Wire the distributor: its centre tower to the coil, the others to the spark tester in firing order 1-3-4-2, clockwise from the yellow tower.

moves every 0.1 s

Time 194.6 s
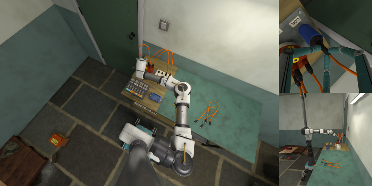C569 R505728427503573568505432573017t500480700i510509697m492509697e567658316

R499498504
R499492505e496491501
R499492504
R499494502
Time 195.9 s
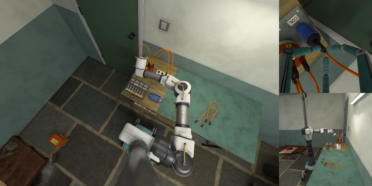C569 R505726427503575566505433574032t500480699i519513700m481513700e566656314

R499498495i498497499m503497499
R499495489t500502500i498498500
R499492484t500501500
R498486478t500499500m500499500
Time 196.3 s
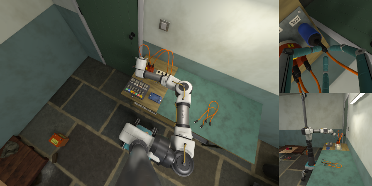C569 R504725424503575567505433574026t500482699i517510700m483510699e568655314

R498480475
R497473474
R498470475e516479495
R498472480
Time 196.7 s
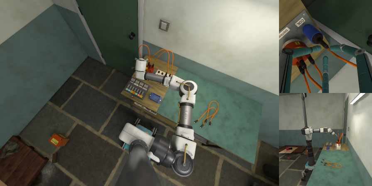C569 R504718417503574567505433574026t500480699i517510700m483510699e574650313

R499477486
R499485491
hold
hold
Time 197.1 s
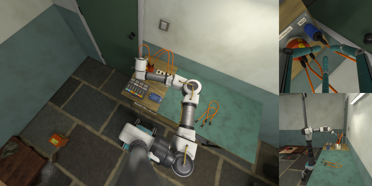C569 R504712413503575567505433574026t500480699i517510700m483510699e576646312

hold
R499499500
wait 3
R498500500
hold
hold
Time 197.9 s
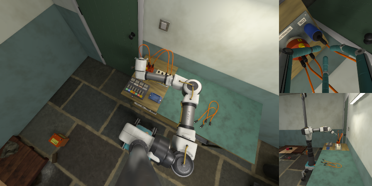C569 R504712413503575566505433574026t500480699i517510700m483510699e575646312

hold
hold
R502499492498500500500
R506498484496501501500
R514498469493501502500
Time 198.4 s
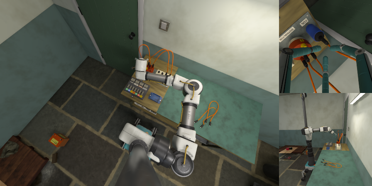C569 R505712411503576565506435576026t500480699i517510700m483510699e577646311

R521497457491502502500e532488487
R528498448489502502500
R534499445487502502500
R541503447486502503500
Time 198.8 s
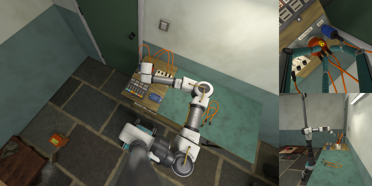C569 R514713395502583555509445583026t500480699i517510700m483510699e588643307

R547505451485502503500e548494473
R553508456485502503500
R555509458485502502500e546494468
R557510460486503502500e545498466
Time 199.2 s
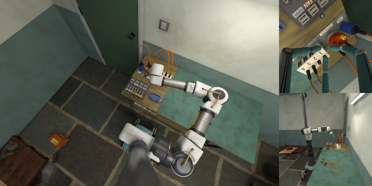C569 R528716381500590544512457589026t500480699i517510700m483510699e603641298

R557509461486503502500e541497465
R557510462486503503500e540499463
R557510462485502503500
R557511461485502503500
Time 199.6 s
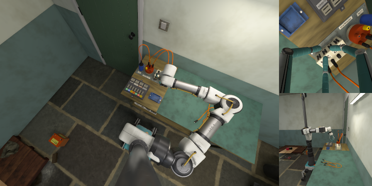C569 R549720366498596528516473595026t500480699i517510700m483510699e616640286

R558510461485502502500
R558511461486502502500
R558511461486502502500
R558511461486502502500
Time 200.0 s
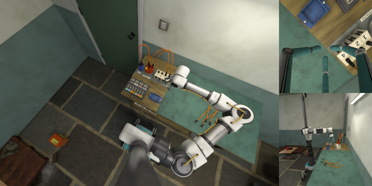C569 R565723355495599515518486597026t500480699i517510700m483510699e626642274

R558511462485503502500
R558511462485502502500
R557511462485502503500e517500468
R557511461486502503500e515499469
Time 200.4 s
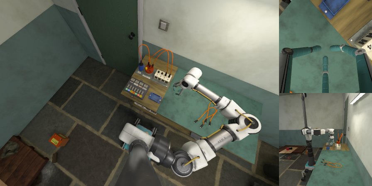C569 R586728340492600497521504598026t500480699i517510700m483510699e633644263

R558510461486503503500
R558511461486503502500
R558511462486502502500
R558512461486502502500
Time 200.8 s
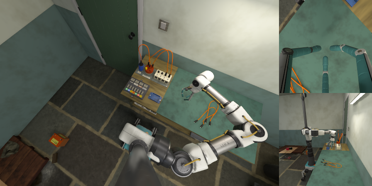C569 R604731327488598483524520595026t500480699i517510700m483510699e637644253

R558511461486502502500e506506483
R558511461486502502500e505504485
R558511461486502502500
R558513461486502502500
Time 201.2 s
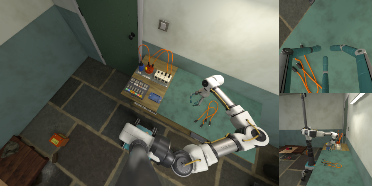C569 R621735316485594470525533591026t500480699i517510700m483510699e639647248

R558512461486502502500
R558512461486502502500
R558512461486502502500e500512504
R557513461486502502500e498511508
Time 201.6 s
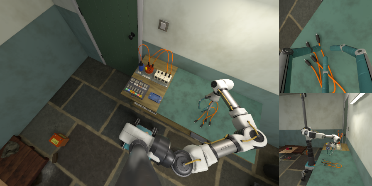C569 R642739301481587455526549584026t500480699i517510700m483510699e639650246

R556514462486502502500
R551517465486502502500
R545524468486502502500
R536530474486502502500
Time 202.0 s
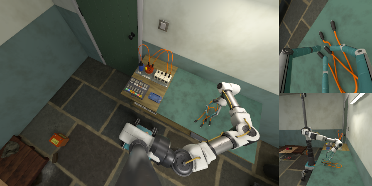C569 R658746290476579443526562574026t500480699i517510700m483510699e637655251

R529533479487501502500
R521529484490501501500
R513521488493500500500
R506512492496500500500
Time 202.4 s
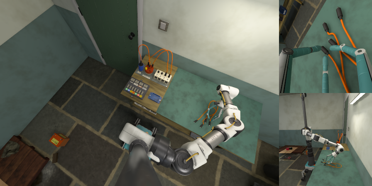C569 R664754284474572435526570567026t500480699i517510700m483510699e632666261

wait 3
R498498499
hold
hold
R499500497500501499500
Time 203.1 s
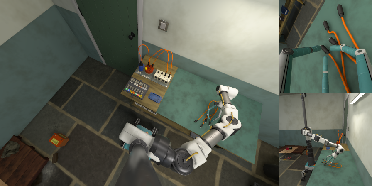C569 R666756283474571434525571566026t500480699i517510700m483510699e631668264

R500502495
R503506491500502499500
R504509488500503500500
R503512488
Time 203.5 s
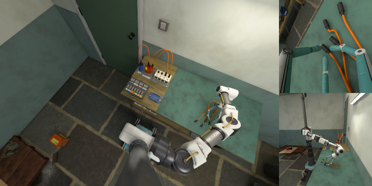C569 R667757281473571434527571565026t500480699i517510700m483510699e631669263

R502513489500502500500
R500513493
R498512494
R497509497
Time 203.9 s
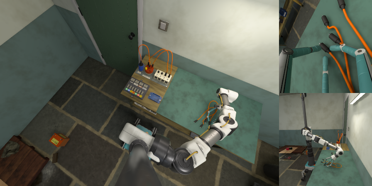C569 R668762279472570435528571565026t500480699i517510700m483510699e629673264

R497506498
R497503498
hold
Rm500503501
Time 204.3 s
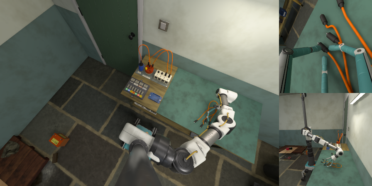C569 R668763279472571435528571565024t500480699i516507699m483507699e629674265

Ri501504501m500504501
Ri501505501m500505501
Ri501506501
Ri482492493m518492493
hold
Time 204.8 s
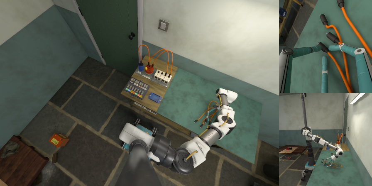C569 R668763279472571435528571565024t500480699i516507699m483507699e629674265

Rm515493494
Ri490498497m511498497
Ri490500497m510500497
hold
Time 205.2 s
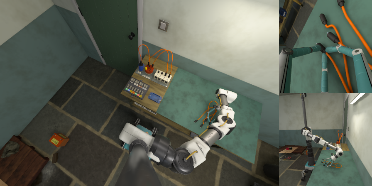C569 R668764279472571435528571565012t500480699i509502696m492502696e629674265

Ri489499496
Rm510498496
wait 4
R496497498
R496496497
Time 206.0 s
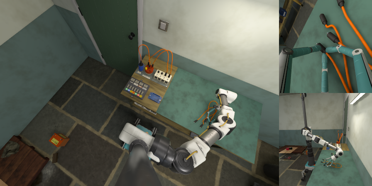C569 R668764279472571435528571565012t500480699i508502696m491503696e629674264

hold
R496497498
hold
hold
hold
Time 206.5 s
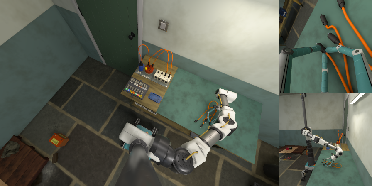C569 R667764278472571435528571565012t500480699i508502696m491503696e630674263

Ri483493492m517493492
hold
Rm517494493
Ri483497494m516497494
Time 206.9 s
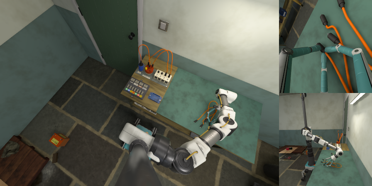C569 R667764278472571435528571565012t500479699i508500695m492500695e630674263

Rm516498494
hold
hold
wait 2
R498493499501500499500e502494499
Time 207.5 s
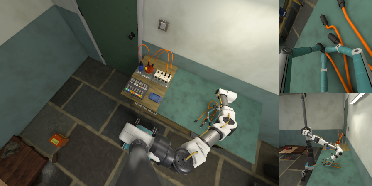C569 R667764278472571435528571565012t500479699i508500695m492500695e630674263

R498486500503499499500
R498473499506497498500
R497460498509495497500
R495447495512494497500
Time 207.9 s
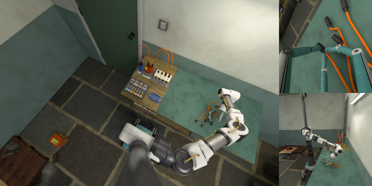C569 R667756278476575439527566570012t500479699i508500695m492500695e635665255

R494437492513494497500
R492429489513494497500e516457434
R491425487513494496500
R490424487513494496500
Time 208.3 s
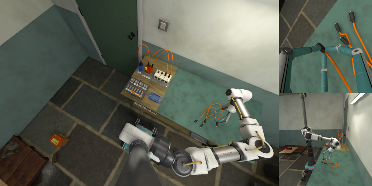C569 R666735277484585449524553581012t500479699i508500695m492500695e641651234

R490424486513494497500
R491424486513493497500e499479447
R491424486513493497500e497482452
R491424487513493497500e495484456
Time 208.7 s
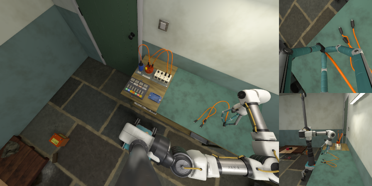C569 R664715274490591460520541589012t500479699i508500695m492500695e641643215

R491424486513493497500e494485461
R492425487514493497500e492481463
R492426486515492498500e490478463
R492427486517490498500e488480461
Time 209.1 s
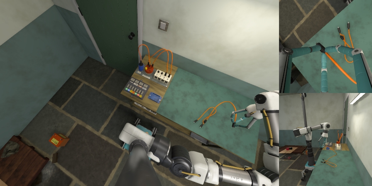C569 R663689270496597476513524596012t500479699i508500695m492500695e639637203

R492429486519489499500e488485463
R493430487521488499500e488491464
R493431488522487500500e488494467
R491434490522486500500e490497473
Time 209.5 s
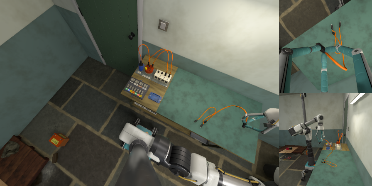C569 R661667268499600499500501600012t500479699i508500695m492500695e635633191

R487437494520485501500e492498480
R478446504517483501500e496498491
R468456515514482501500e499496500
R457467528510480501500e502494509
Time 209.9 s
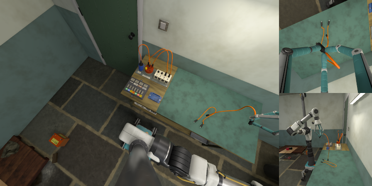C569 R654650271497598517482482597012t500479699i508500695m492500695e633631187

R449475536508478502500e504491516
R446485541506478502500
R446495543505479502500
R448509542504481501500
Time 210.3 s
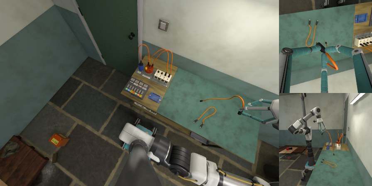C569 R638646284490597522460476588012t500479699i508500695m492500695e634627193

R450521542502484501500
R452531541501486501500
R453537541501487501500e502493517
R454540541501488501500
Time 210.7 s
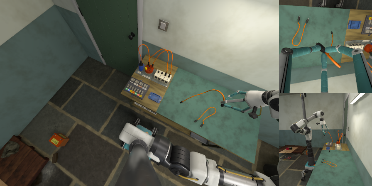C569 R625655296487597521448475582012t500479699i508500695m492500695e635624199

R454541541501488501500
R454541541501488500500
R454541542501488500500
R454541541501488500500e501490535
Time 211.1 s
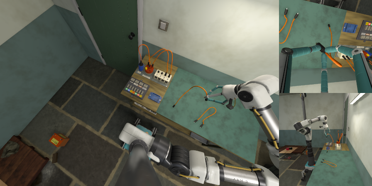C569 R609670311484597519436475573012t500479699i508500695m492500695e636620208

R454541541501488501500e500490539
R454541541501488501500e499491543
R454541541501489501500e498494547
R454540541501489501500e497497549
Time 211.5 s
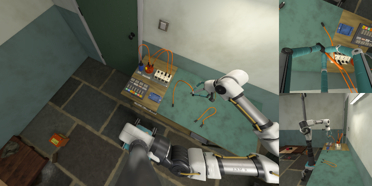C569 R594683324481597517428475564012t500479699i508500695m492500695e635616223

R453539541502490502500e495499550
R451536541504492504500
R450535541505493506500
R449533540506495508500
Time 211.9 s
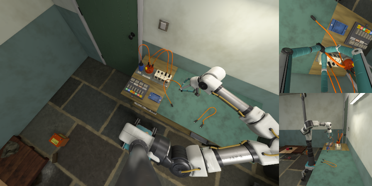C569 R579695337475595517423470556012t500479699i508500695m492500695e633615239

R448532540507496509500e494514542
R448531540507497509500e493515541
R448530540507497509500e491517542
R447530540507496510500e490521543
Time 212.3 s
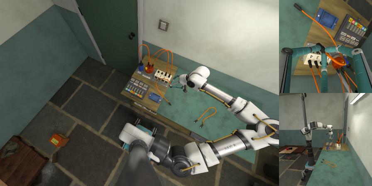C569 R565704349467592522424461552012t500479699i508500695m492500695e631619254

R448530541507496510500e489523542
R450530541507497510500
R453529541507499509500
R463526540506504509500
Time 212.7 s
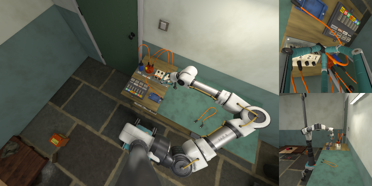C569 R548714362457586526427449546012t500479699i508500695m492500695e626626268

R474522541506510509500e489519526
R489517542505516509500
R499513542504520508500
R506511543504523508500
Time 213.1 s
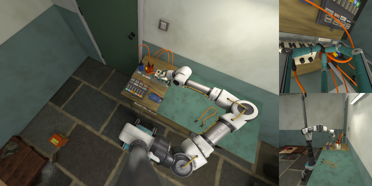C569 R543720378453580538441440554012t500479699i508500695m492500695e623631276

R508510544504525508500
R508510543504525508500
R508510542503524507500
R507510539503521506500e493523514
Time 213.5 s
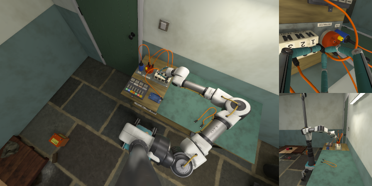C569 R547723393460575553462434565012t500479699i508500695m492500695e620635280

R506510536502517505500e493524514
R505509531502511504500
R504508525
R503507518501503501500
